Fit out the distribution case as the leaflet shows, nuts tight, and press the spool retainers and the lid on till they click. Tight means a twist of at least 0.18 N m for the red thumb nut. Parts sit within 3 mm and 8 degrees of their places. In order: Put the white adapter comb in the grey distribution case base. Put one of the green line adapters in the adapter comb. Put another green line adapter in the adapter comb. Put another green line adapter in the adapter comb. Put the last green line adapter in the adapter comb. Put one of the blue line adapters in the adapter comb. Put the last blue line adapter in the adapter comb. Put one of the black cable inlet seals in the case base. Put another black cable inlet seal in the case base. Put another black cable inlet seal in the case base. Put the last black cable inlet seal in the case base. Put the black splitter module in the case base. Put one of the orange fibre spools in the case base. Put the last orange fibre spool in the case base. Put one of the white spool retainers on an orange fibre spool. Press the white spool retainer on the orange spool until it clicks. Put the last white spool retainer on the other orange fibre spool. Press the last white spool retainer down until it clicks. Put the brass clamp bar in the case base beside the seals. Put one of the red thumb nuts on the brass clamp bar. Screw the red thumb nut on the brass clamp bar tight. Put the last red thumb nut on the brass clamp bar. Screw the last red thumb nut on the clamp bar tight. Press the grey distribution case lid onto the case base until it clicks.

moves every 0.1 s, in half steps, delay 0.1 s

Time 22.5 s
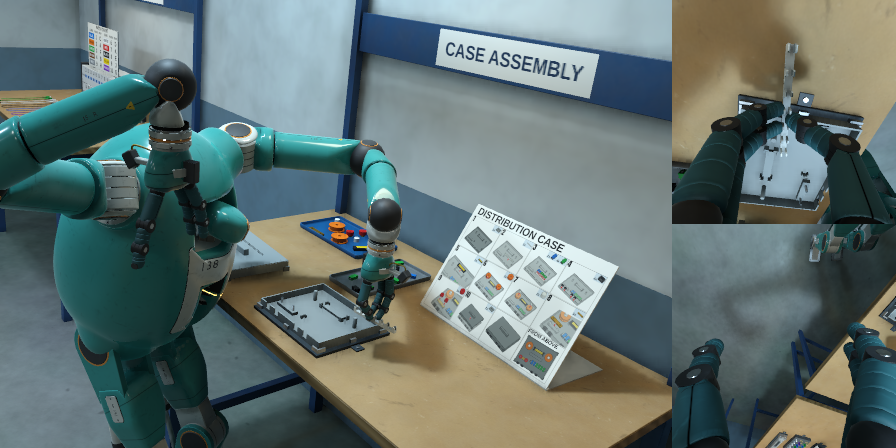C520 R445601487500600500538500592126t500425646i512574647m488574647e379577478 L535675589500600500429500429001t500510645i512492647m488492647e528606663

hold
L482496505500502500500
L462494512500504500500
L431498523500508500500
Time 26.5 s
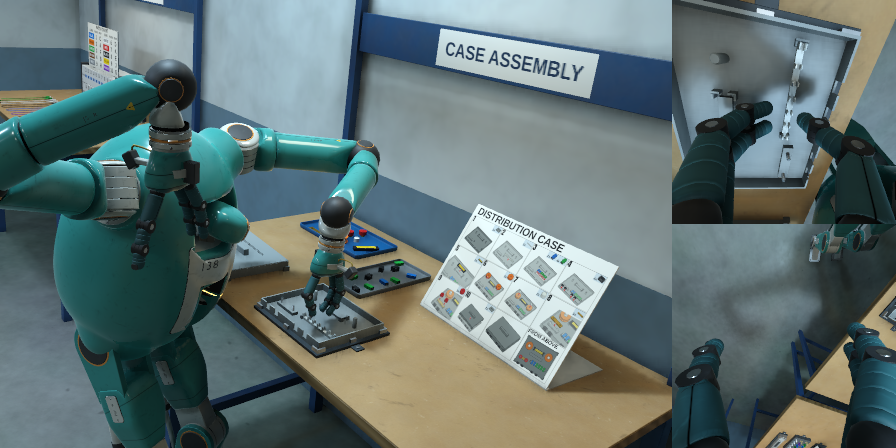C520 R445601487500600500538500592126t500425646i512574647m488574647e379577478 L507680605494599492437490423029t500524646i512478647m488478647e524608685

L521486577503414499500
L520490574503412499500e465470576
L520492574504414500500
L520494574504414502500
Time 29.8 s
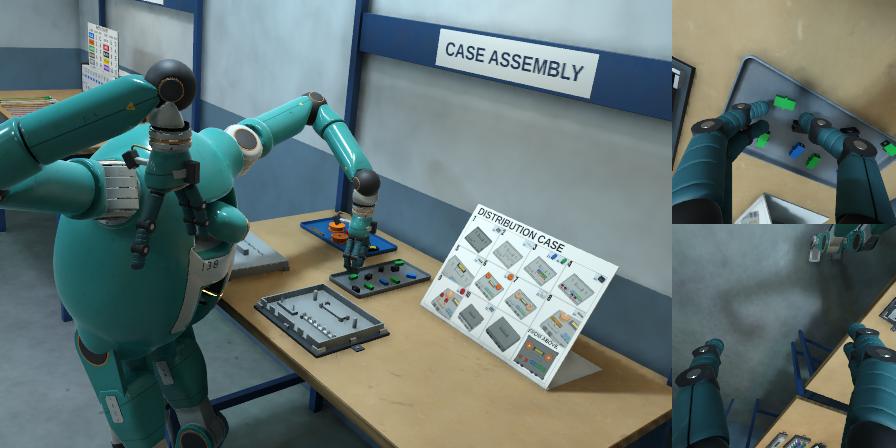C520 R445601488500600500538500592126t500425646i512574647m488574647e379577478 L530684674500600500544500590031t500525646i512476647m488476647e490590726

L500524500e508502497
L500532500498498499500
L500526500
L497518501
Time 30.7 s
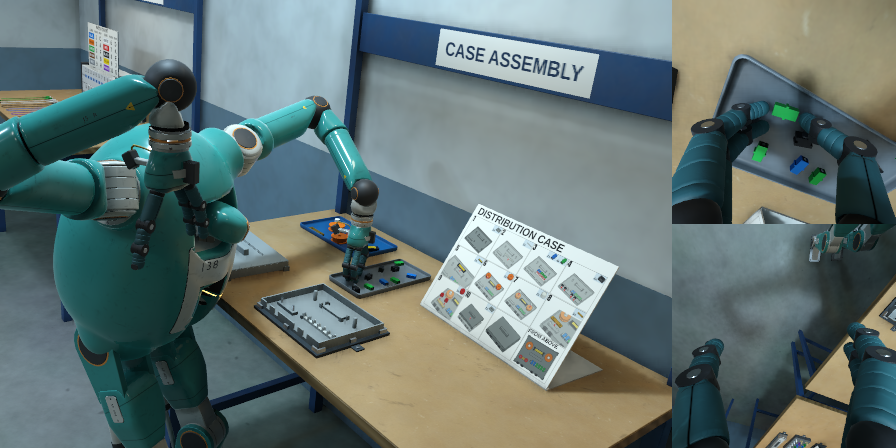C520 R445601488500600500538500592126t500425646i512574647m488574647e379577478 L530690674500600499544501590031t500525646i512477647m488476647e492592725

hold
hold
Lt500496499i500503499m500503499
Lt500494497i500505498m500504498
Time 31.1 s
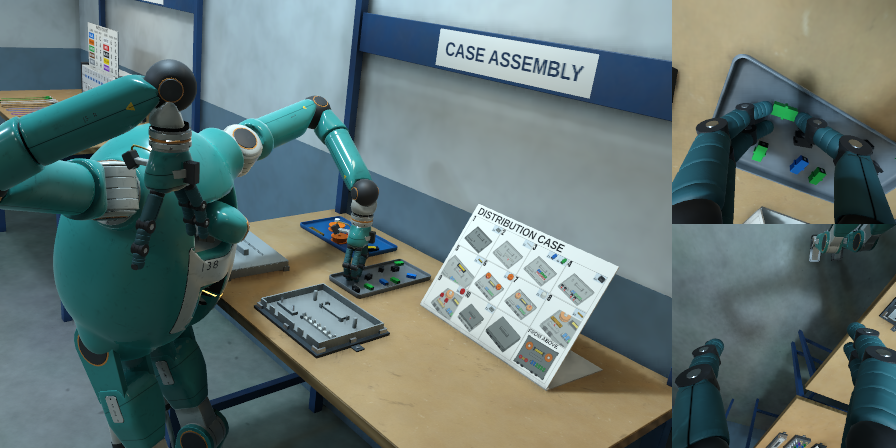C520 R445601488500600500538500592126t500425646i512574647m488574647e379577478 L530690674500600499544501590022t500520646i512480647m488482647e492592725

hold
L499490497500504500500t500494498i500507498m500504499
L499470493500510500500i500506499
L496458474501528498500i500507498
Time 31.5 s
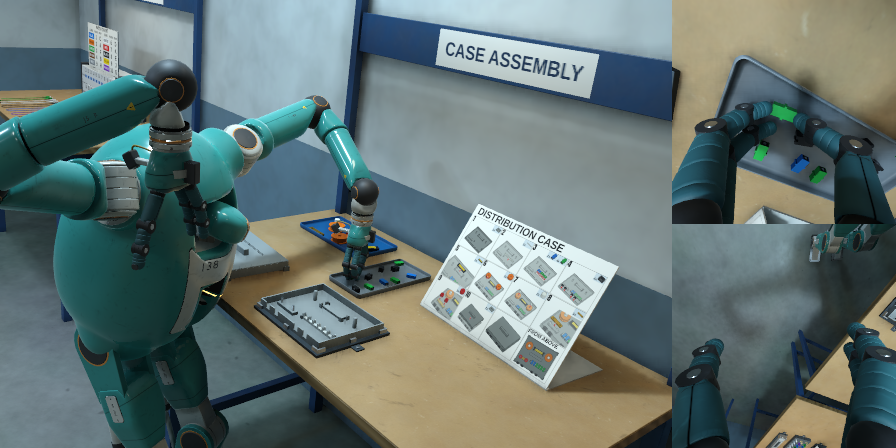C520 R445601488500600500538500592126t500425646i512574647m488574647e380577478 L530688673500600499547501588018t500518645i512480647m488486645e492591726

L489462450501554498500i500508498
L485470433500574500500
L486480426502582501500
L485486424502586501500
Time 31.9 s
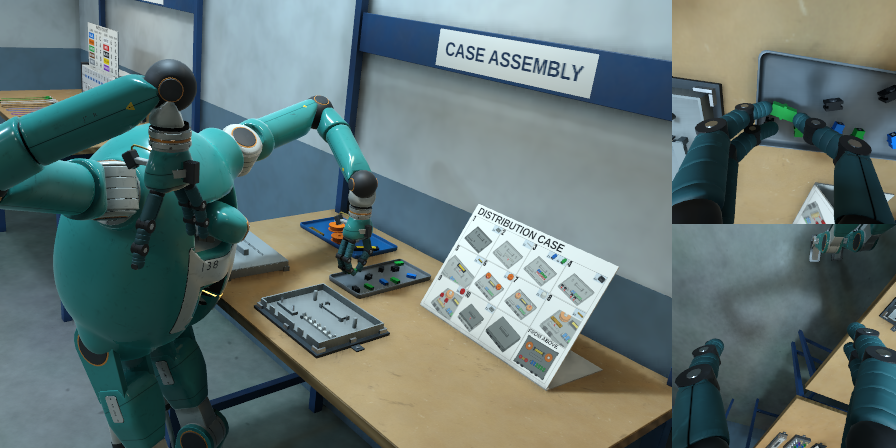C520 R445601488500600500538500592126t500425646i512574647m488574647e379577478 L528681662500600500579500562018t500518645i512480647m488487645e494592724

L485490424499586502500e546520465
L485492424499586502500e549518458
L485492424500586500500
L483498423500586500500
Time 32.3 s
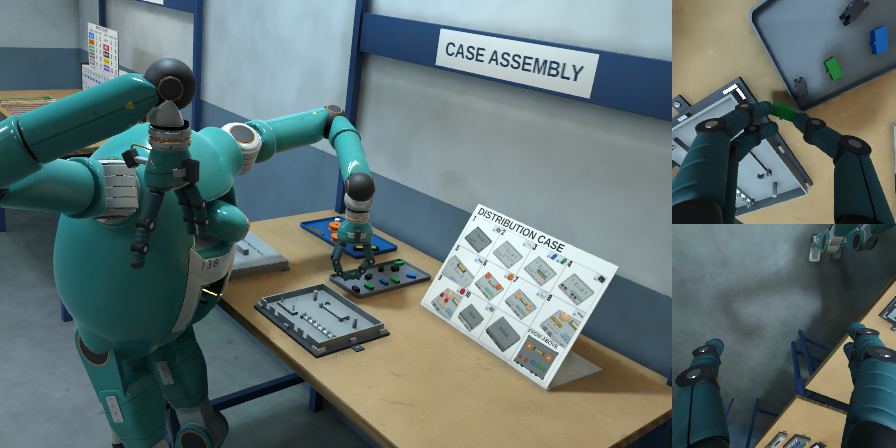C520 R445601488500600500538500592126t500425646i512574647m488574647e379576478 L524679646500600500600500501018t500518645i512480647m488487645e504596716

L487494425498584499500
L484498426499584502500
L485498424500584500500e544516434
L485500424498586499500
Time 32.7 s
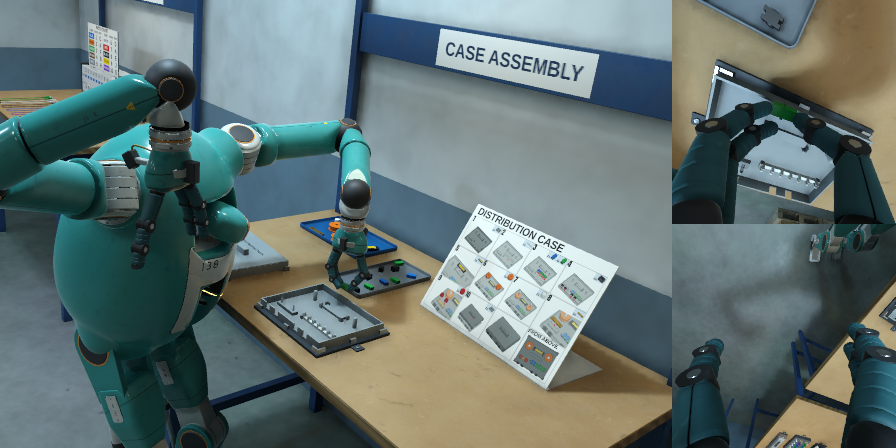C520 R445600488500600500538500592126t500425646i512574647m488574647e379577478 L520678627499600500576500435018t500518645i512480647m488487645e517603700

L485500424500586500500
L485502424500586500500
L484502426500584500500
L484504426500584500500e524510423
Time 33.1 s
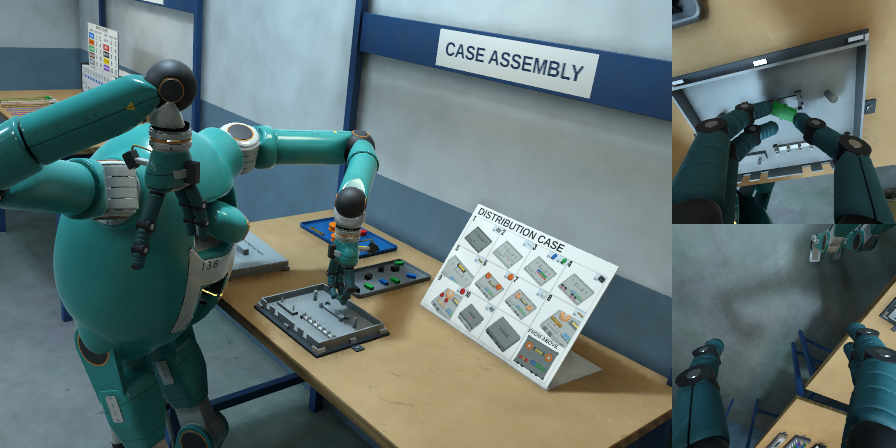C520 R445601488500600500538500592126t500425646i512574647m488574647e379577478 L517678611499600500522500402018t500518645i512480647m488487645e524607684

L485506424499586502500e521508420
L484508426499584502500e516510422
L485512428498580499500
L489514441498568499500
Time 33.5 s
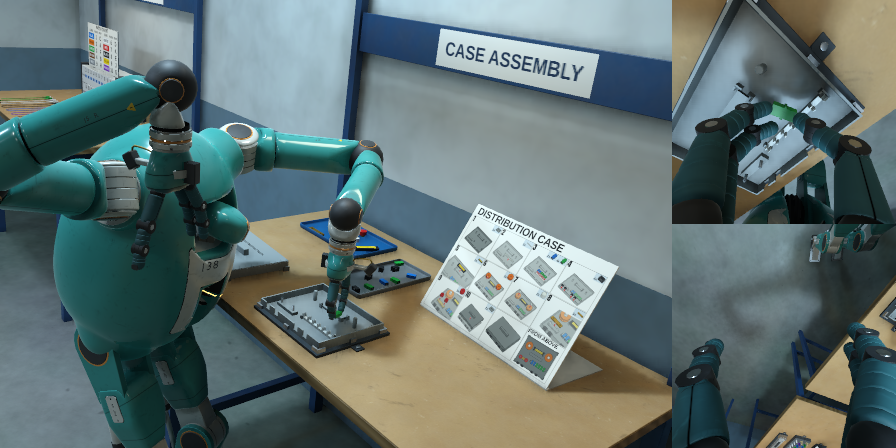C520 R445601488500600500538500592126t500425646i512574647m488574647e380577478 L513680594499600500460500408018t500518645i512480647m488487645e528609667

L490518458500548500500
L495514476500528500500
L498506488498512499500
hold
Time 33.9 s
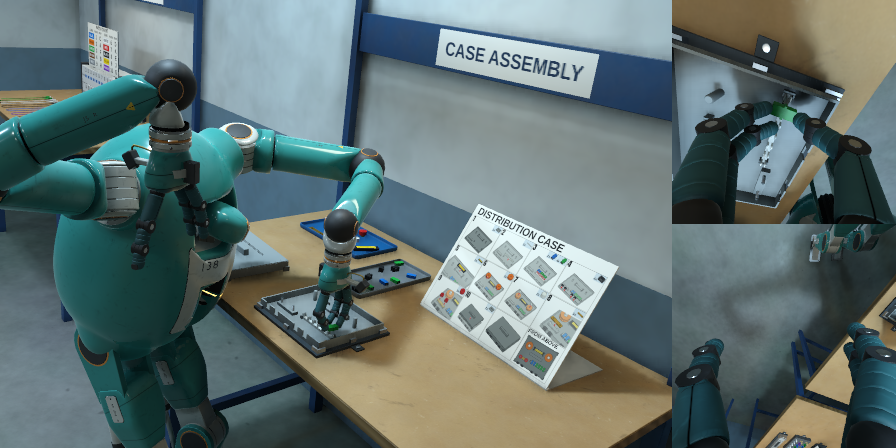C520 R445601488500600500538500592126t500425646i512574647m488574647e379577478 L512683588499600501439500421018t500518645i512480647m488487645e528611660

hold
hold
hold
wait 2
L498502499505496493500
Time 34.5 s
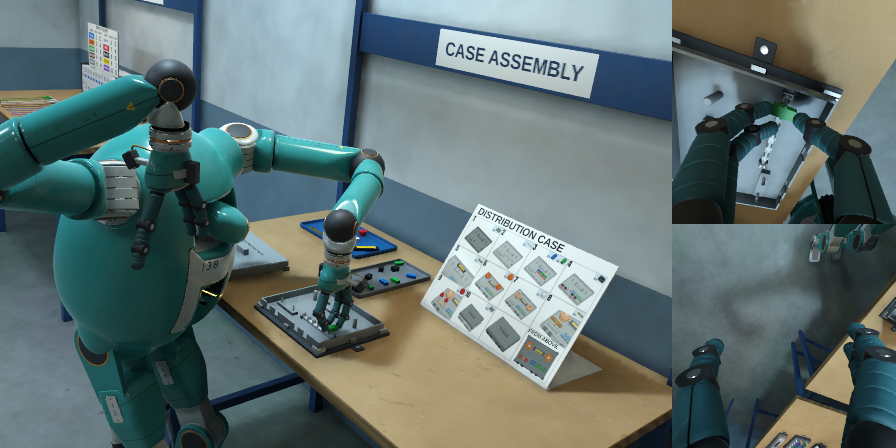C520 R445601488500600500538500592126t500425646i512574647m488574647e379577478 L512683588499600500439500421018t500518645i512480647m488487645e528611660

L496506498510492487500
L496510498508494491500
L498516499
L499516502
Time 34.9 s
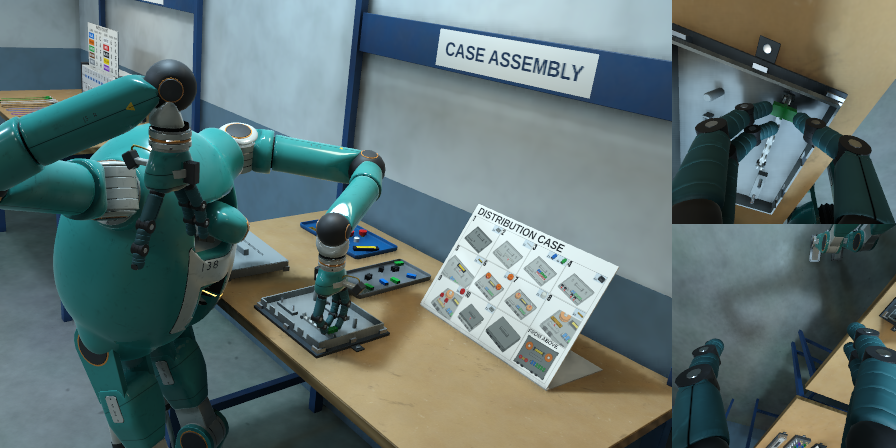C520 R445601487500600500538500592126t500425646i512574647m488574647e379577478 L512685588505600505442507419018t500518645i512480647m488487645e528612656

L499514502
L500508500
hold
Lt500497499m500499500
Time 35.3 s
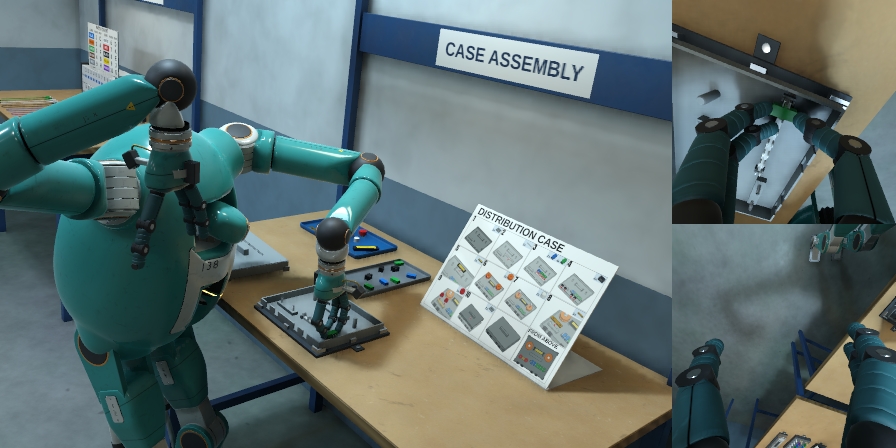C520 R445601488500600500538500592126t500425646i512574647m488574647e379577478 L512687588505600505442507419018t500518645i512480647m488487645e528613656

Lt500498500
Li500506498
Lt500499500i500502500
Lt500500499i500499500
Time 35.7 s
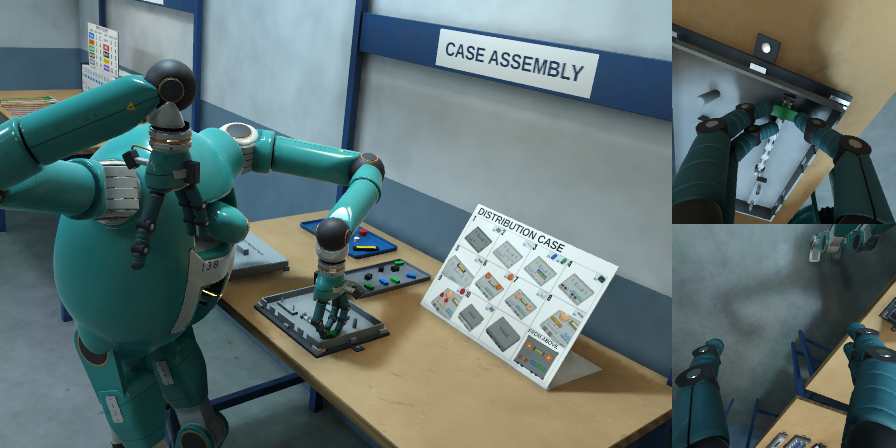C520 R445601488500600500538500592126t500425646i512574647m488574647e379577478 L512687588505600505442507419019t500519646i512481647m488487645e528613656

L500500500t500501499i500497500m500498500
L500498500t500503500i500496500m500496501
L500496500t500504500i500496500m500495501
L499490502t500503500m500495501
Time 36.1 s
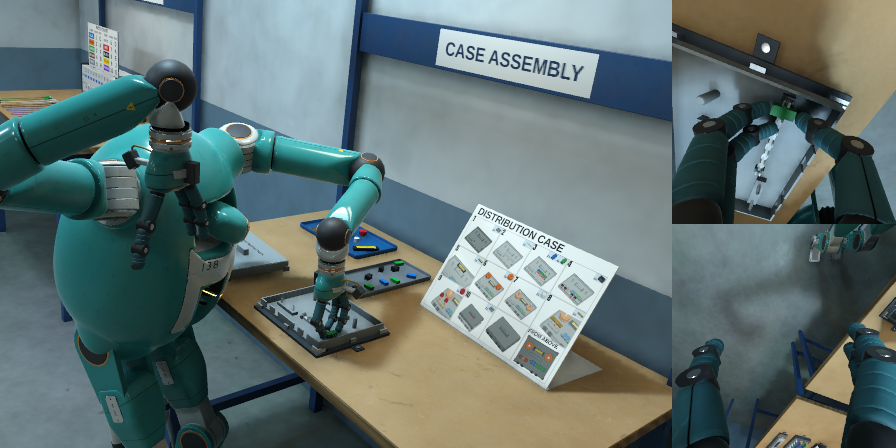C520 R445601488500600500538500592126t500425646i512574647m488574647e379577478 L511686588505600505442507419024t500522645i512477647m488484645e528612656

L503476508500494500500i500499500m500495500
L508462521500486500500t500501500m500495500
L522464560499462502500t500501500i500501499m500496500
L536474598497436501500m500497501
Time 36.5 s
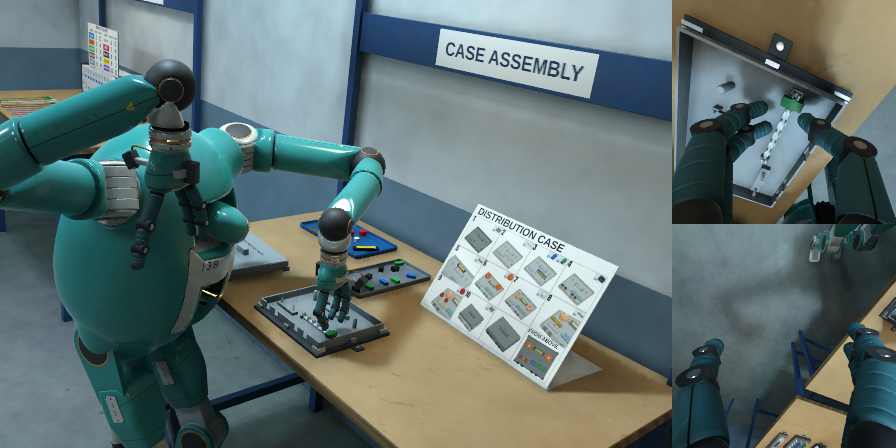C520 R445601487500600500538500592126t500425646i512574647m488574647e379577478 L514680594504600506454507411030t500524645i512475647m488479645e528608663

L544486621497424501500m500498501e481474631
L546490626497420501500e466472634
L546496626497418503500e455474631
L546500626496418500500e442472623
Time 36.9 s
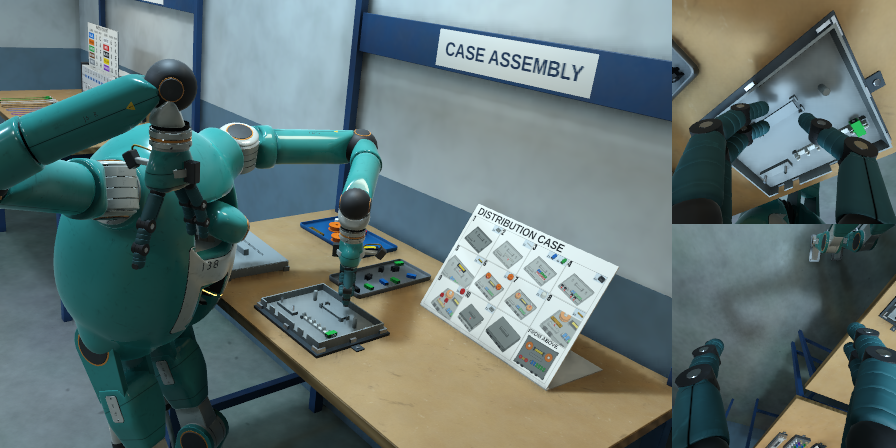C520 R445600488500600500538500592126t500425646i512574647m488574647e379577478 L522677617500600504504504400031t500524645i512476646m488477646e524604685

L546504626498418499500
L546504625498420499500
L545514624498422499500
L540516613496430498500
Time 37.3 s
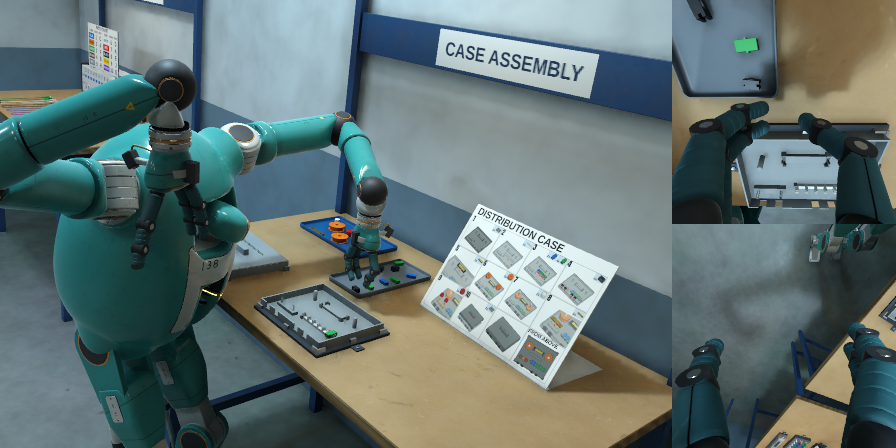C520 R445601488500600500538500592126t500425646i512574647m488574647e379577478 L534679648499600501566502425031t500524645i512476646m488477646e507597713

L530522583499448497500
L518522549501468498500
L508514521500486500500
hold
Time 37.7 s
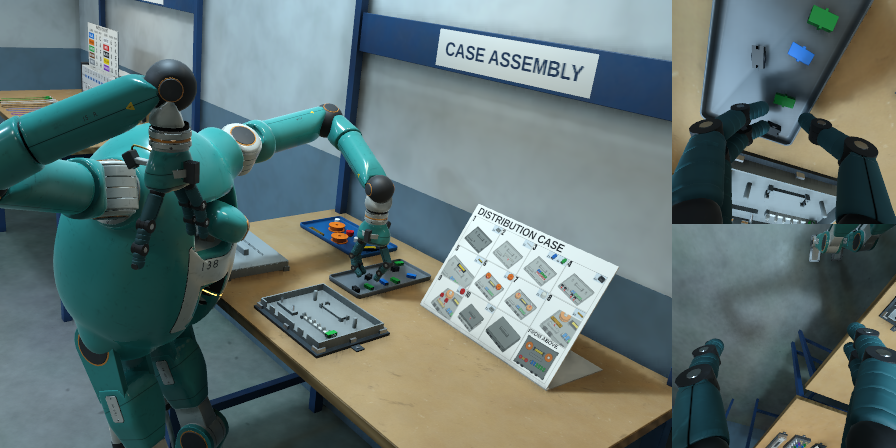C520 R445601488500600500538500592126t500425646i512574647m488574647e379577478 L538683660499600500585500447031t500524645i512476646m488477646e501596719

L500502500
hold
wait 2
L498506499
L496514498501500498500
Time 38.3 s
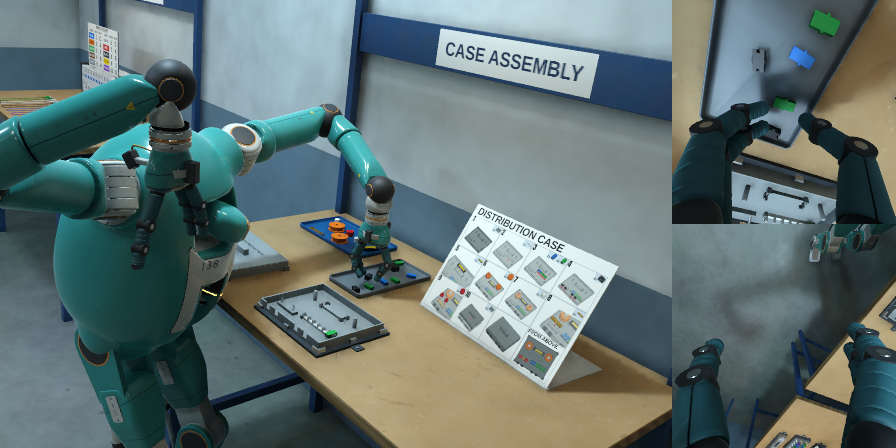C520 R445601488500600500538500592126t500425646i512574647m488574647e379577478 L538683660499600500584500446031t500524645i512476646m488477646e501596719

L496524498
L498530499
L500528500
L500520500
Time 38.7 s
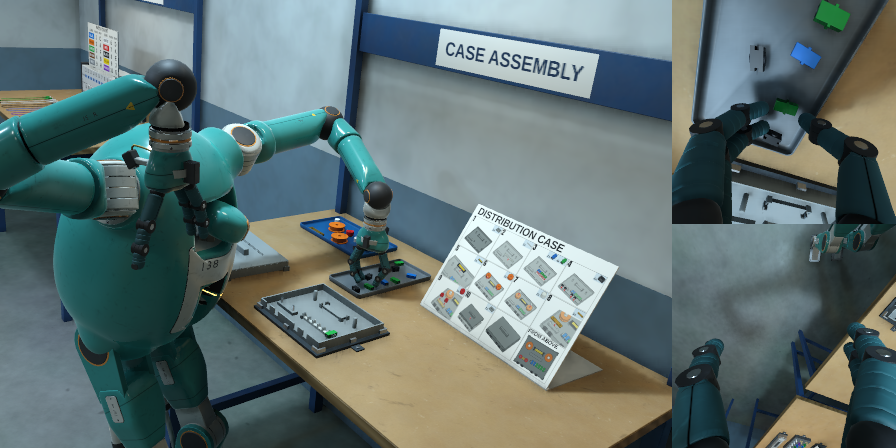C520 R445601488500600500538500592126t500425646i512574647m488574647e379577478 L538689660500600500584500446031t500524645i512476646m488477646e503599718

L500510500
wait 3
Lt500497500i500503500m500503500
Lt500496500i500504500m500504500
hold
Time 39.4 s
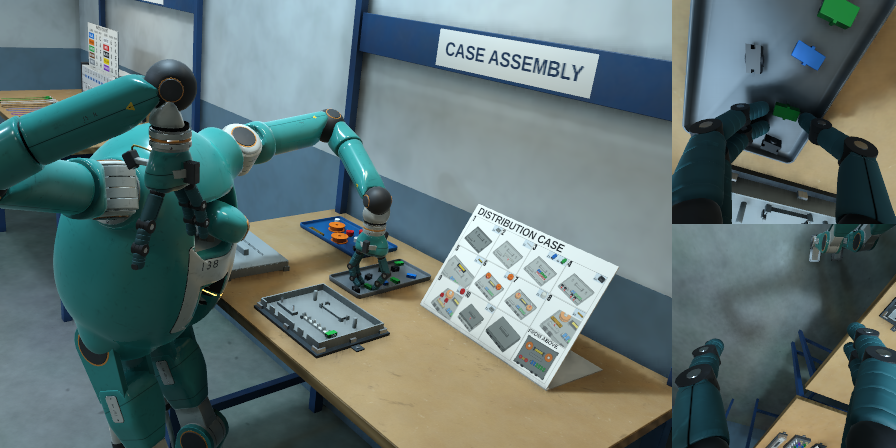C520 R445601488500600500538500592126t500425646i512574647m488574647e379577478 L538691660500600500584500446029t500523645i512477646m488478646e503599718

Lt500496500i500504500m500504500
Lt500499500i500501500m500501500
Lt500496499i500503499m500502499
L500498500t500495498i500504499m500502499
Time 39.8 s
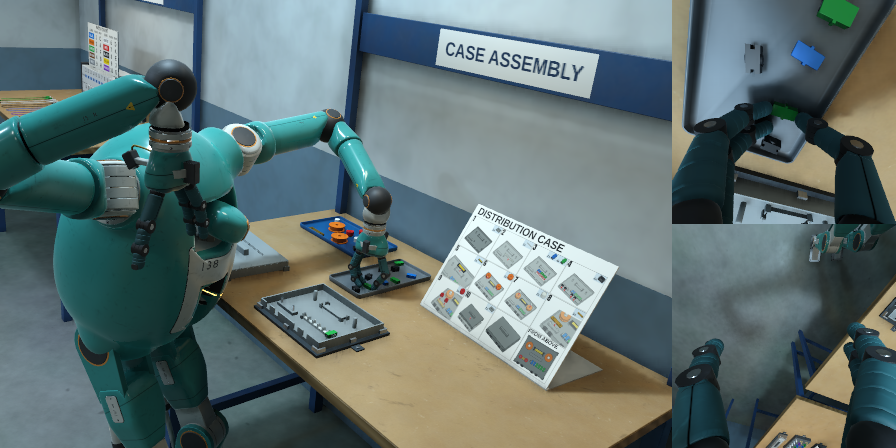C520 R445601488500600500538500592126t500425646i512574647m488574647e379577478 L538691660500600500584500446023t500520645i512480646m488481646e503599718

L498480495500504500500t500494498i500505499m500503499
L494458484500512500500
L479452447500536500500t500496499e513486486
L464458411500560500500i500506498e536498463
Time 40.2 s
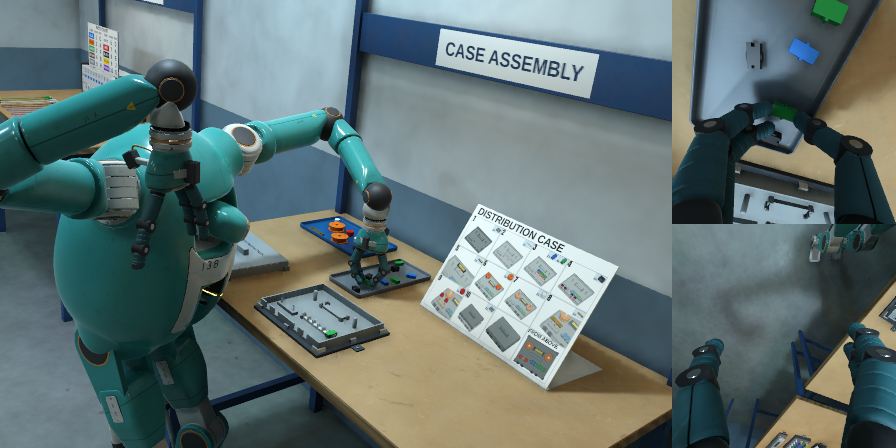C520 R445601488500600500538500592126t500425646i512574647m488574647e379577478 L537686659500600500582500443020t500518645i512479647m488483645e502598718

L455468387500576500500m500501500e552512444
L451480381500582500500i500507498e561524428
L450488378499586502500e563528414
L450494378499584502500e561528398
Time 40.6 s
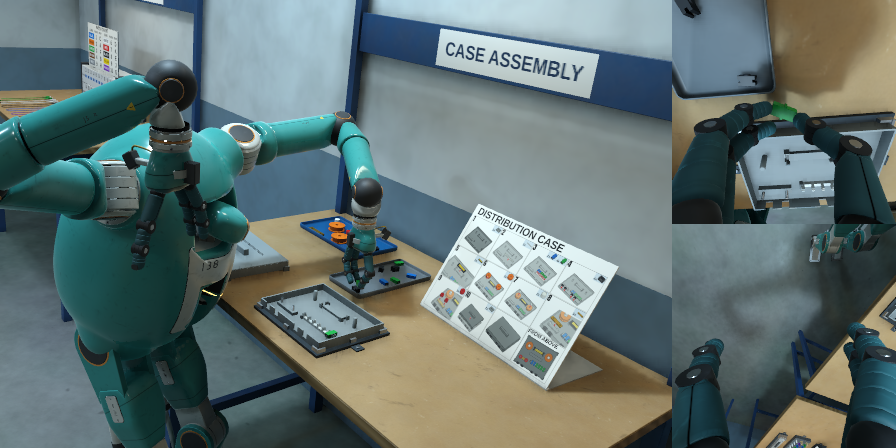C520 R445601488499600500538500592126t500425646i512574647m488574647e380577478 L528679636501600500542500409019t500518645i512480646m488484645e512599707

L450498378500584500500
L449504380499584502500
L453508382499580502500
L455514391499574502500
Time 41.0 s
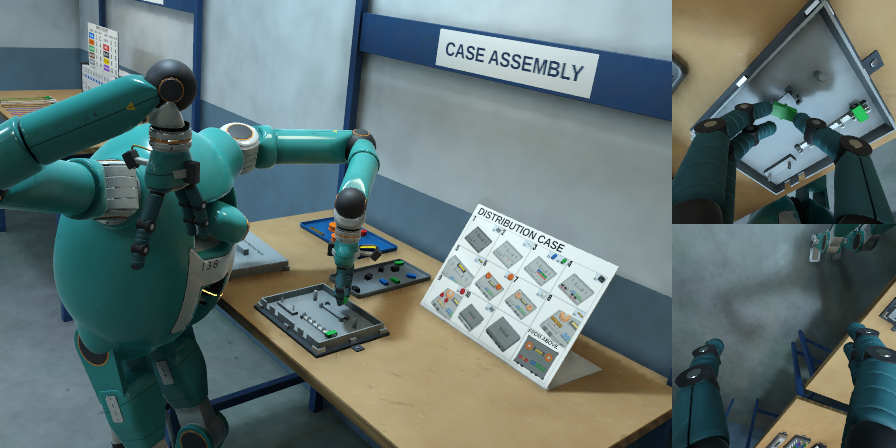C520 R445601488500600500538500592126t500425646i512574647m488574647e379577478 L516679607499600500471500404019t500518645i512480646m488485645e526607677

L466520422500554500500
L481520453498534499500
L492514479498516499500
hold
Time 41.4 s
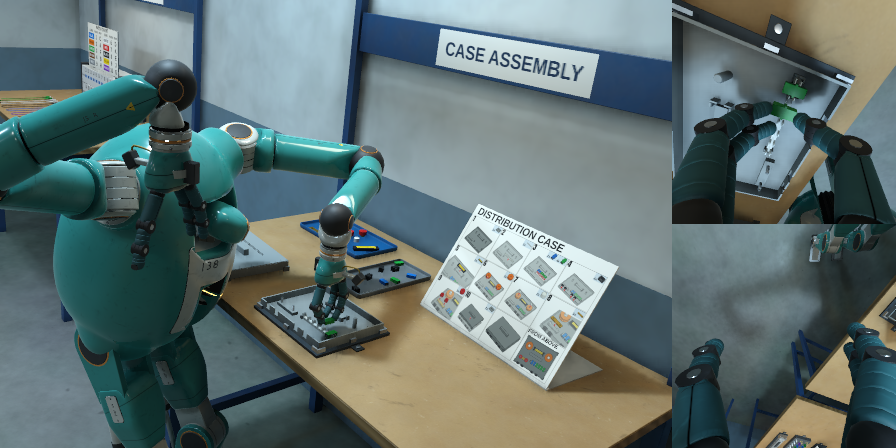C520 R445601488500600500538500592126t500425646i512574647m488574647e379577478 L509682592499600500439500420019t500518645i512480646m488485645e528611663

hold
hold
hold
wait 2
L497502501502496496500e502492490
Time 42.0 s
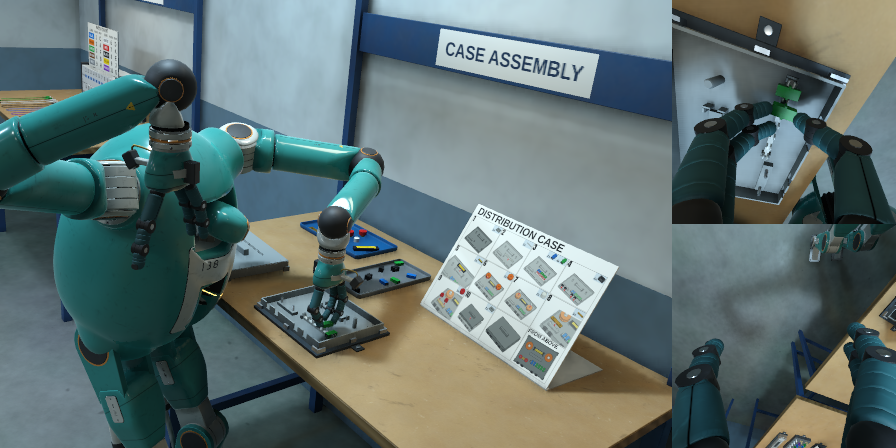C520 R445601488500600500538500592126t500425646i512574647m488574647e379577478 L509683592499600500439500421019t500518645i512480646m488485645e528611664

L497506501504492491500e501492483
L498512499
L498514499
L499518502502500501500
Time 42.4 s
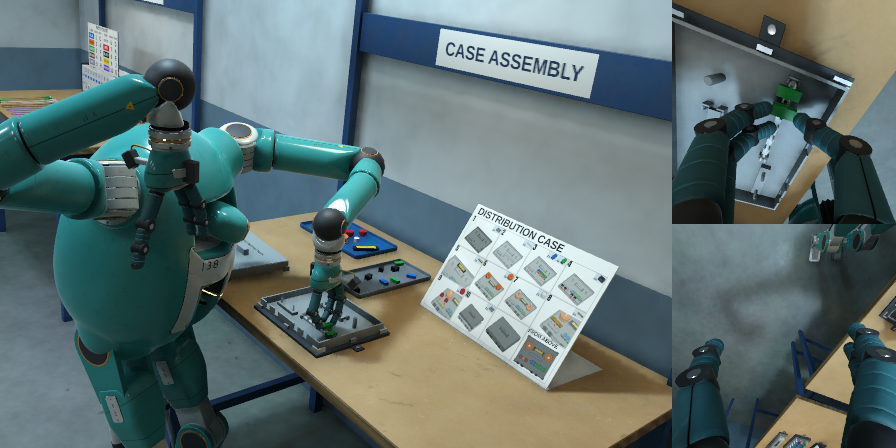C520 R445601488500600500538500592126t500425646i512574647m488574647e379577478 L509685592503600502442503419019t500518645i512480646m488485645e528611661

L500514500
L500510500
hold
hold
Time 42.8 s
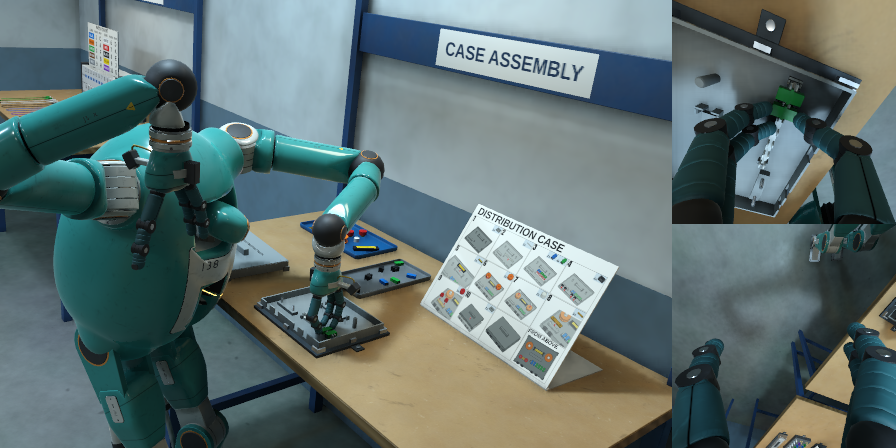C520 R445601488500600500538500592126t500425646i512574647m488574647e379577478 L509687592503600502442504419019t500518645i512480646m488485645e528612661

hold
L500500500t500498500i500503499
L500498500t500499500i500500501
Lt500501500i500498500m500498500
L500498500t500503500i500497500m500497500
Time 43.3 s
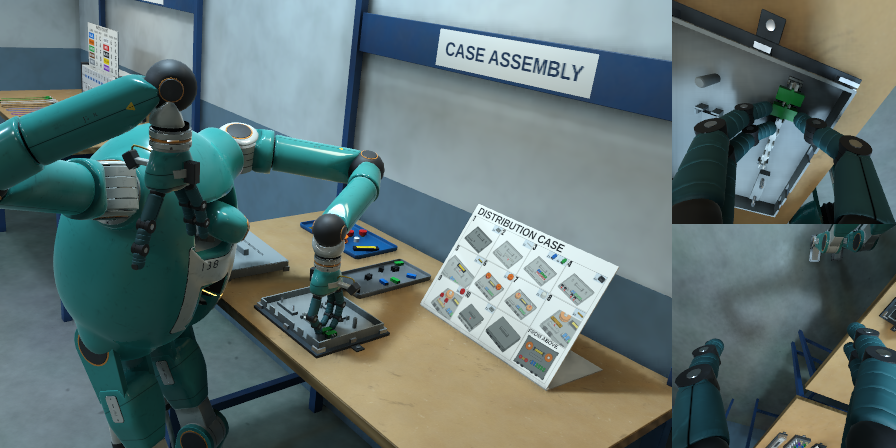C520 R445601488500600500538500592126t500425646i512574647m488574647e379577478 L509687592503600503442504419020t500519645i512480647m488485645e528612661

L500496500i500497499m500496500
L500492500t500503500
L502476505500498500500t500502500i500499500m500496501
L508462517500492500500t500502500m500496501
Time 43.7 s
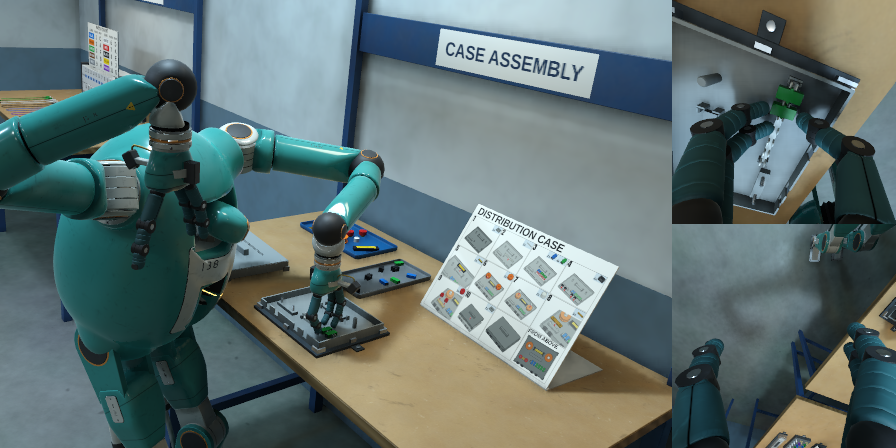C520 R445601488500600500538500592126t500425646i512574647m488574647e379577478 L509685592503600502442504419027t500522645i512476646m488481645e528611662

L528462547501478498500t500502500
L544470580503464499500
L554480602503454499500m500498500
L558486608504452502500
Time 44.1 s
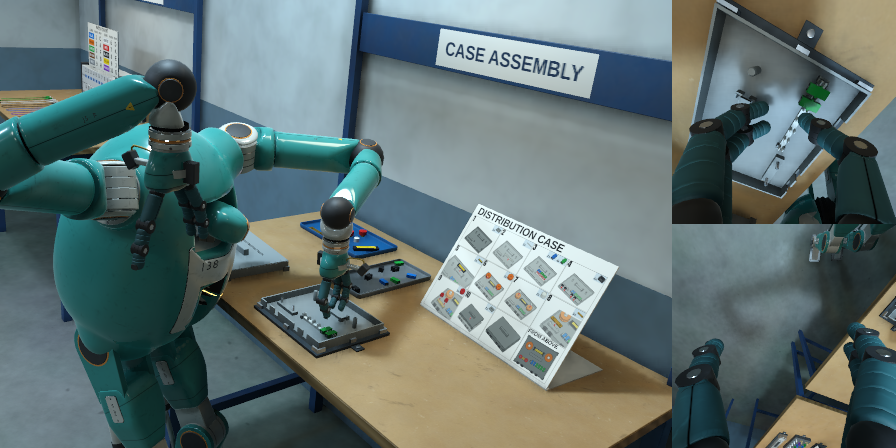C520 R445601488500600500538500592126t500425646i512574647m488574647e379577478 L516678605503600504459505409030t500524645i512476647m488478646e526605678

L560492609504452502500
L562494609504450500500e460472592
L562496609504450500500e457472584
L560498609504450500500e457476575
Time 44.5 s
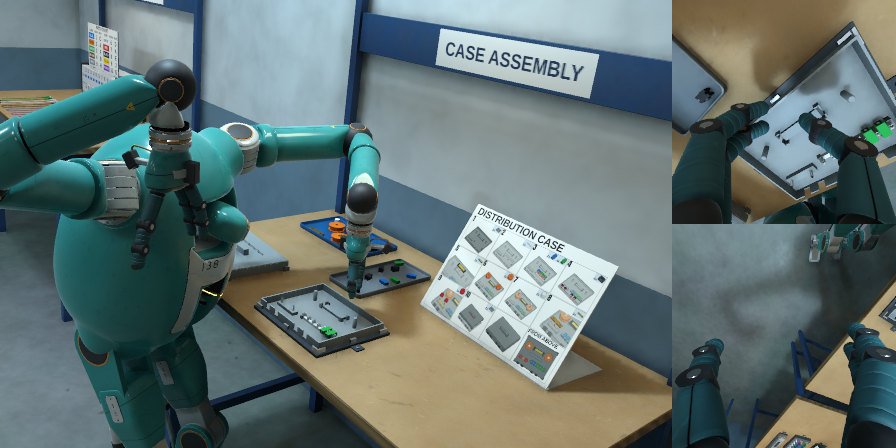C520 R445601488500600500538500592126t500425646i512574647m488574647e379577478 L527676625501600507491507401031t500524645i512476647m488477646e520601695

L559502610504450502500e456482566
L562502609504450502500e458484556
L562502609504450500500e464488543
L559508610504452502500e470494535
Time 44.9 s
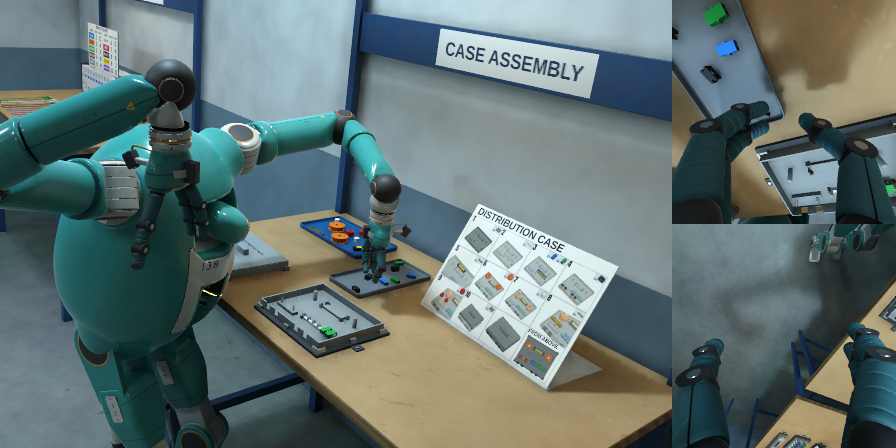C520 R445600488500600500538500592126t500425646i512574647m488574647e379577478 L541676649497600509528509404031t500524645i512476647m488476646e511597709

L558510603502454501500e476494526
L553516595502458501500
L538518569502470501500
L523518543503482499500
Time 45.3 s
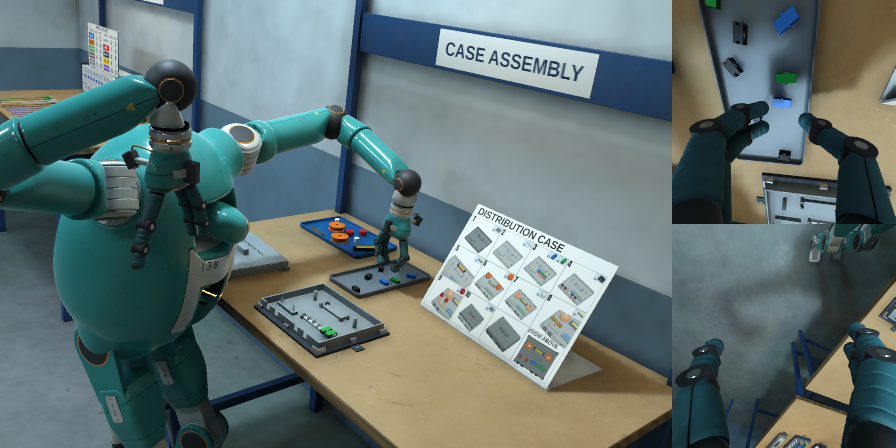C520 R445601488500600500538500592126t500425646i512574647m488574647e379577478 L553679671493599509559511420031t500524645i512476647m488476646e505596715

L511512520503492499500
hold
L500500500500500500500
hold
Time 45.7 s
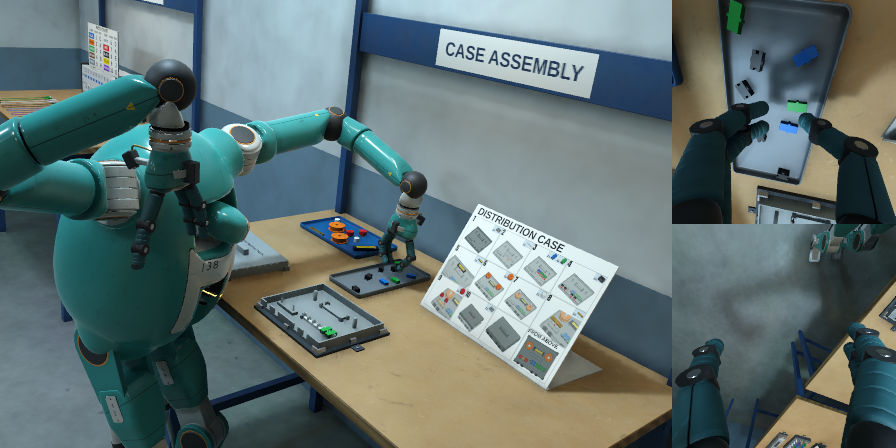C520 R445601488500600500538500592126t500425646i512574647m488574647e379577478 L556681677492599509566512426031t500524645i512476647m488476646e505597715

hold
L499506497
L499514497
L499524497500502500500
L501530498500504500500
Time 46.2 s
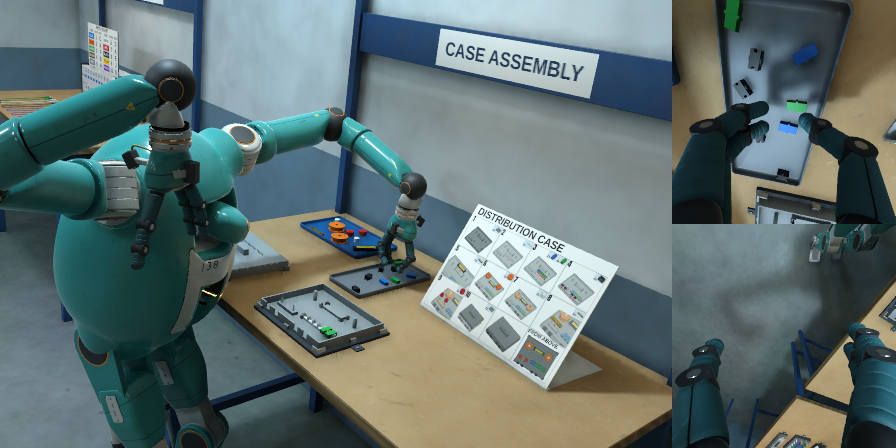C520 R445601488500600500538500592126t500425646i512574647m488574647e380577478 L556683677492599509566512425031t500524645i512476647m488476646e506598715

L501526498
L500518500
L496508505
L492502508
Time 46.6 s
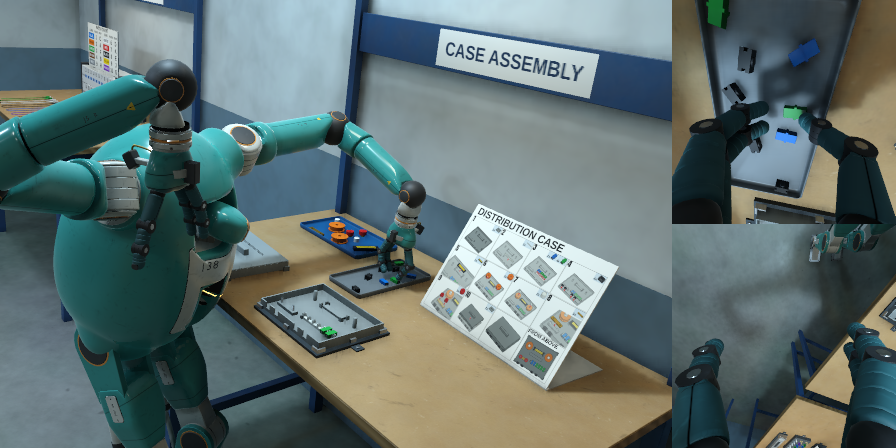C520 R445601488500600500538500592126t500425646i512574647m488574647e380577478 L556688677492599509564512424031t500524645i512476647m488476646e507600714

L491502511
L491500511
L495490507
L500478500498504499500t500501501
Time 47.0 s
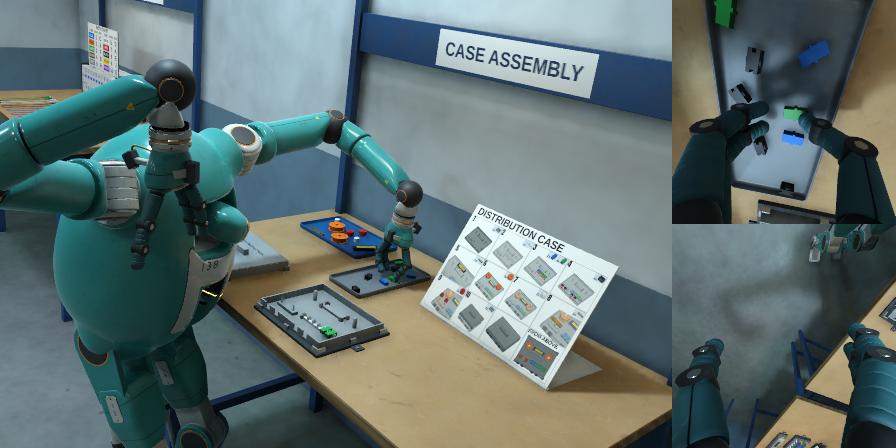C520 R445601488500600500538500592126t500425646i512574647m488574647e380577478 L554688679492599509564512424031t500524645i512476647m488476646e505599716

L509470493493520495500
L517474492487536490500
L517488492487536490500
L511502496490526493500
